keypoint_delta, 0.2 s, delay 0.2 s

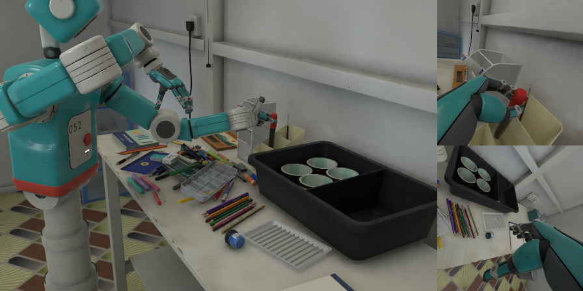R -100 249 939, 0 100 0, 96 0 -29, 63, tips 10 -8 81, 14 69 82, 3 70 83, -8 70 80, -19 69 68. L 164 376 1279, 90 33 29, 29 4 -96, 13, tips 9 -19 83, 16 -41 83, 4 -42 83, -6 -28 37, -14 -28 34. Camera 541, 0 34 94, 100 0 0

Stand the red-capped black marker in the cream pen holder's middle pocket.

R500500500500500500500500499 L500541501497500511504501487t502485496i499509497m500505498r500500500l500500500
